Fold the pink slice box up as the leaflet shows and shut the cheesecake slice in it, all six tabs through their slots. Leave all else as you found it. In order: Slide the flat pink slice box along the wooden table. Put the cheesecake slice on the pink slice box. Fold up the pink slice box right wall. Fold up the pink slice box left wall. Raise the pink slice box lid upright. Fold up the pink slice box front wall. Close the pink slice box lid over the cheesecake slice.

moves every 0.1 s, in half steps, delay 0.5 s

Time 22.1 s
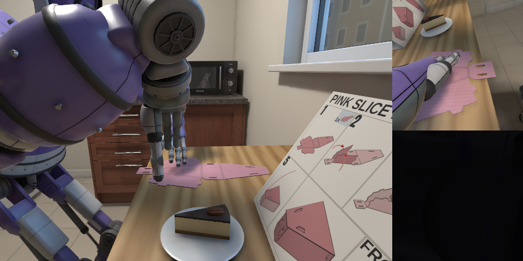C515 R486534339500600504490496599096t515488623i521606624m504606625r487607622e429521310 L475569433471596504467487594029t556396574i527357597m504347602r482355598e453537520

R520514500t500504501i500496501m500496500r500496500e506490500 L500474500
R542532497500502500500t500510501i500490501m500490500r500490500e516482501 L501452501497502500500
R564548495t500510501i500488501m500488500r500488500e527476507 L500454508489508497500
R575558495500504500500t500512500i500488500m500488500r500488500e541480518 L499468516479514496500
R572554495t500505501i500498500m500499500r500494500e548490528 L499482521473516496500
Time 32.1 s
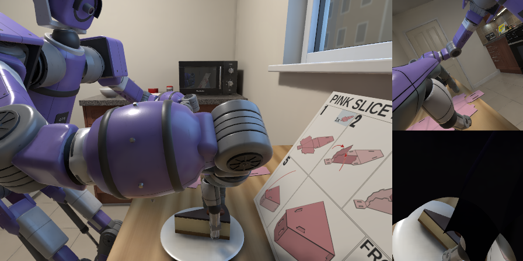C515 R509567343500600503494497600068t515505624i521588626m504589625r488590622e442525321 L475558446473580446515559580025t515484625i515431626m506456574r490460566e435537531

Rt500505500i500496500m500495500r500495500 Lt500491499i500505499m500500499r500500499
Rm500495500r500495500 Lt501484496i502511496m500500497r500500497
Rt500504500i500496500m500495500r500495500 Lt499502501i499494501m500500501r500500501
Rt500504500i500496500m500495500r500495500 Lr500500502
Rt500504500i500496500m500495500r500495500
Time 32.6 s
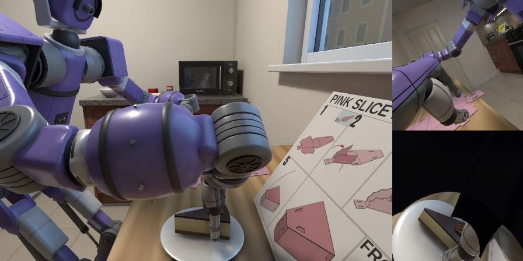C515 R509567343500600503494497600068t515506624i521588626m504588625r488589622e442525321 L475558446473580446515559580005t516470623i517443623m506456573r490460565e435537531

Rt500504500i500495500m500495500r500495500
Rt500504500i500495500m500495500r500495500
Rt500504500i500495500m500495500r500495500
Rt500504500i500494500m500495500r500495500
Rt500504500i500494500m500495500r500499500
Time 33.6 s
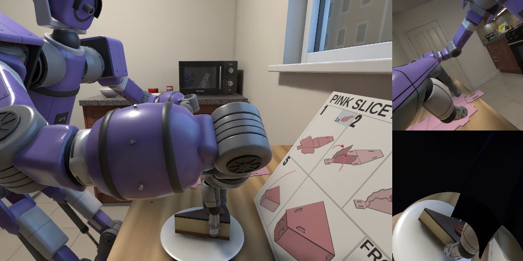C515 R509567343500600503494497600042t515516625i521574626m504573625r488575622e442525321 L475558446473580446515559580011t515472625i515435625m506456574r490460566e435537531

Rt500504499i500498499m500499500r500499500
Rt500509499i500496498m500497500
Ri500498499
Ri500496499r500499500
Rt500508499i500495499
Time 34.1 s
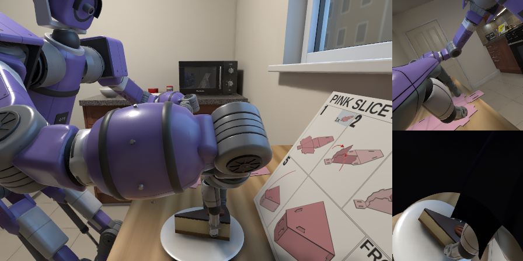C515 R509567343500600503494497600039t515515625i521566626m504571625r488576622e442525321 L475558446473580446515559580011t515472625i515435625m506456574r490460566e435537531

Rt501508499i500494498m500497499r500498500
Rt501509499
R500498500t501509499i499493498m500496499
R500490500t501510499r500498499
R500476500
R500462503i500494499
R497456511
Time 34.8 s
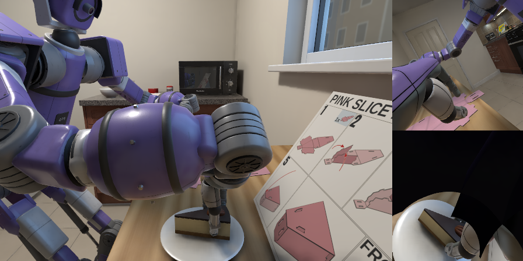C515 R509567343500600503494497600034t515518624i521565625m504569625r488574622e442525321 L475558446473580446515559580011t515472625i515435625m506456574r490460566e435537531

R492462537500502500500t501511498i500493498
R486476562t501512498e489506494
R482490581500502500500t501513498i500491498m500496499e490514499
R482496592500502500500e492520506
R479502598500502500500e497524511
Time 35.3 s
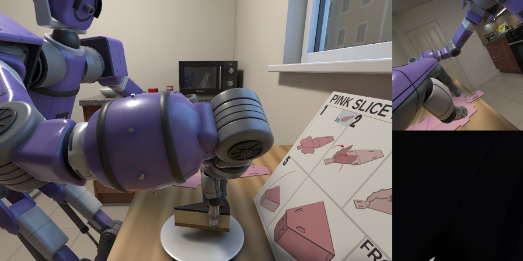C515 R508560344500600503494497600032t515519624i521564625m504568625r488572621e442523320 L475558446473580446515559580011t515472625i515435625m506456574r490460566e435537531

R481500596500504500500e502522516
R479502598e504520518
R479500598
R479502595500502500500
R481500596500504500500
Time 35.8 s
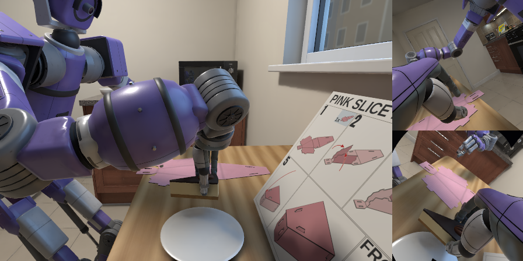C515 R504558364500600502496498600030t516520624i521563626m504567625r488572621e440527321 L475558446473580446515559580011t515472625i515435625m506456574r490460566e435537531

R481500599
R481500596
R481500585500502500500
R485500569
R489500554500502500500
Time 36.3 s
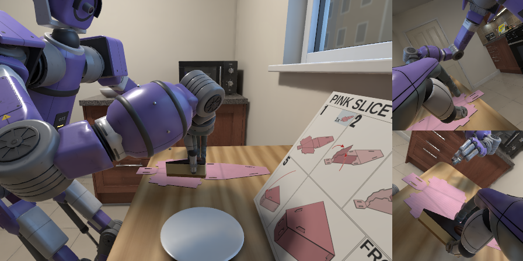C515 R499558390500600501499499600029t515521624i521563626m504567625r488572621e443532327 L475558446473580446515559580011t515472625i515435625m506456574r490460566e435536531

R493500535
R496500518
hold
hold
R500500500
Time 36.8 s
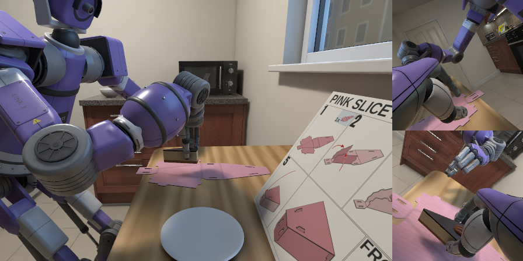C515 R494558410500600501500499600029t515521624i521563626m504567625r488572621e449535337 L475558446473580446515559580011t515472625i515435625m506456574r490460566e435536531

R500508500
R500520500
R497528500
R497532500500498500500
R500528500
R500522500
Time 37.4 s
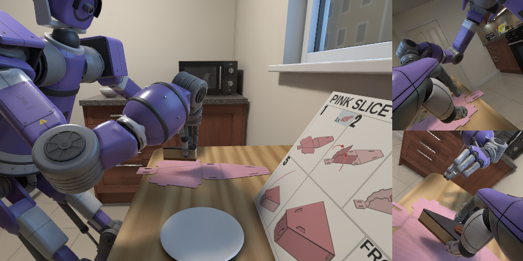C515 R494559413500600501500499600029t515521624i521563626m504567625r488572621e449535338 L475558446473580446515559580011t515472625i515435625m506456574r490460566e435536531

R499516501
R500512500
R500506500
R500504500
hold
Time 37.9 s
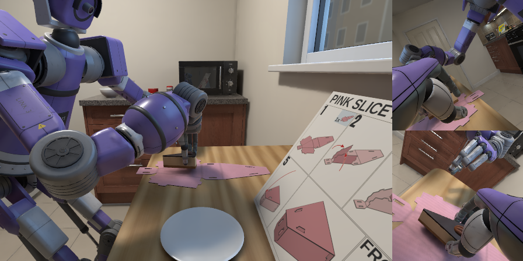C515 R494566413500600501500499600029t515521624i521563626m504567625r488572621e447538338 L475558446473580446515559580011t515472625i515435625m506456574r490460566e435536531

hold
hold
R500500500t500505499i499496499m500499500
Rt501500500i500499500m500499500
Rt500499500i500501500m500501500r500501500
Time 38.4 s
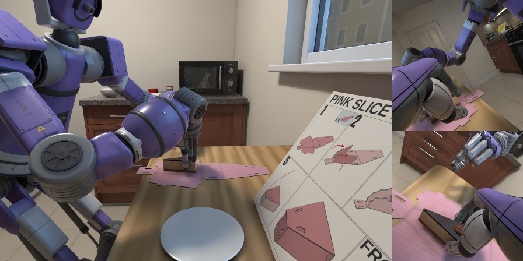C515 R493568413500600501499499600029t515521624i521563626m504567625r488572621e446539338 L475558446473580446515559580011t515472625i515435625m506456574r490460566e435536531

Rt500499500i500502500m500502500r500502500
Rt500499500i500502500m500503500r500503500
Rt500498500i500503500m500503500r500504500
Rt500492500i500512500m500509500r500509500
Rt500486499i500518499m500513500r500512500
Rt500491500r500509501
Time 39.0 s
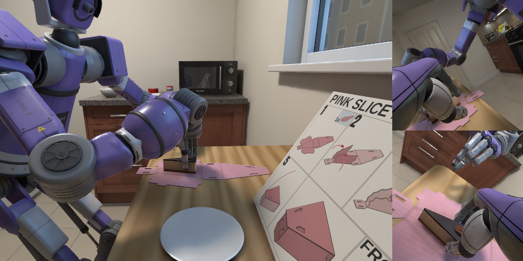C515 R493568413500600501499499600032t516519624i521564626m504568625r488573621e446539338 L475558446473580446515559580011t515472625i515435625m506456574r490460566e435536531

Rt500498500i500507500r500503500
Rt499503500i500502500r500498500
hold
Rt500502500
hold
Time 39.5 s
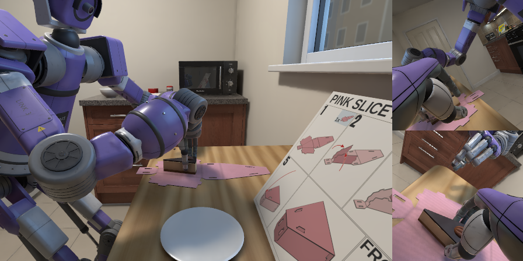C515 R493568413500600501499499600060t516507624i521582625m504581625r488586621e446539338 L475558446473580446515559580011t515472625i515435625m506456574r490460566e435536531

hold
R500472500 L500502497
R499446499501500499500 L501504493
R493440490507508496500 L501504490
R487454479514518491500 L503506489
R483474469520526489500 L501506487
R481492468521528487500 L501506487
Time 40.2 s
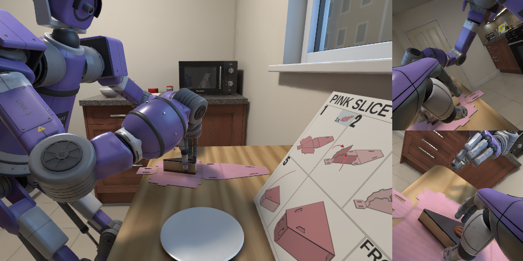C515 R493566413500600501500499600058t515510624i521584625m504583625r488584621e447539338 L475558446473580446515559580011t515472625i515435625m506456574r490460566e435537531

R479502468521528487500e422520445 L501506487
R479504468521528487500 L503506489
R480504469521528487500 L503506489
R481502468521530487500 L503506489
R479504468523530486500 L501508487
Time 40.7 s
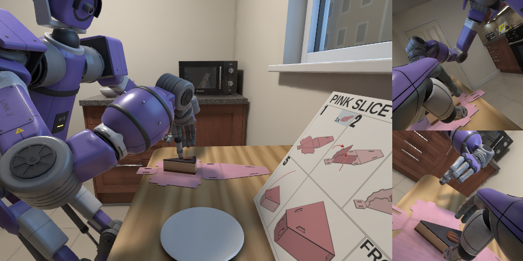C515 R490556407511598515518483597058t515510624i521584625m504583625r488584621e437540329 L476560443473580446515559580011t515472625i515435625m506456574r490460566e436539529

R479504468523528486500 L501508487
R480504469521528487500 L501506487
R480504469520528486500 L503506489
R481504473518526487500 L501506490
R484504479515522490500 L501504490
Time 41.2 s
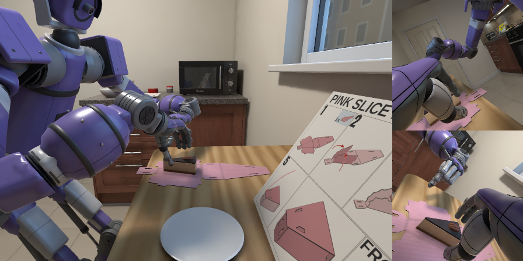C515 R486557400527592528537464585058t515510624i521584625m504583625r488584621e414543317 L476561440473580446515559580011t515472625i515435625m506456574r490460566e437541527

R489502483511516491500 L501504493
R493502487508512494500
R496502493
hold
hold
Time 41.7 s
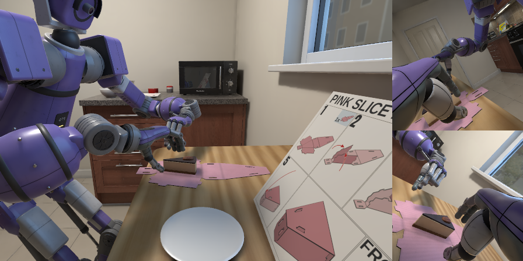C515 R482557393544583535550445567058t515510624i521584625m504583625r488584621e392543314 L477563437473580446515559580011t515472625i515435625m506456574r490460566e438543525

hold
Ri500501500
Rt500495501i498506501m500490497r500494499
Rt500487501i496514501m501470481r500474489
Rt500481499i495518499m502464462r502458465
Rt500484498i496514497m502474459r503466451
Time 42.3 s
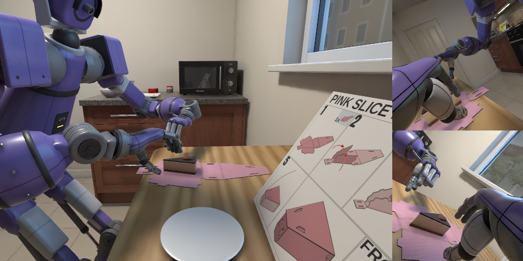C515 R481557391548580535552441562058t515510624i521584625m504583625r488584621e387543314 L477563436473580446515559580011t515472625i515435625m506456574r490460566e439543524

Rt500490498
hold
Rm500499494r500499494
Rm500500495r500500496
R500502500t500505501i499496500 L501502499
R500504500t500511501i500490500r500501498
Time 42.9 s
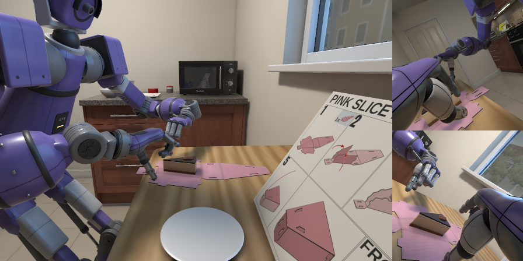C515 R481557391548580535552441562069t515488623i516602625m506544579r490540571e387543314 L477563437473580446515559580011t515472625i515435625m506456574r490460566e439543524

R501508501t500513501i500491500 L500504500
R500512503t500513500 L500508500
R499512501t500511500i500493499 L499508499
R500512500t500510500i500492500m500500499r500500499 L499508499
R501512499t500502500i500501500m500500501r499500500 L500508500
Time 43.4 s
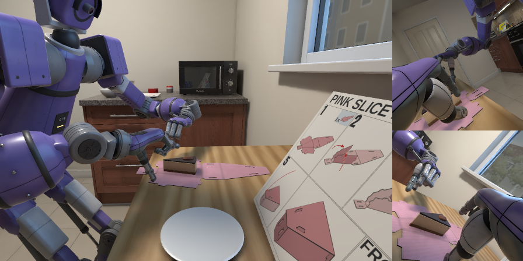C515 R481558391548580535552441562061t515493624i515595627m506543574r490540566e387543314 L477563436473580446515559580011t515472625i515435625m506456574r490460566e439543524

R500512500t500501500i500499500m500500501r500500501 L500508500
R500512500r500500501 L500508500
R500512500 L500508500
R500512500 L500508500
R500512500 L500508500
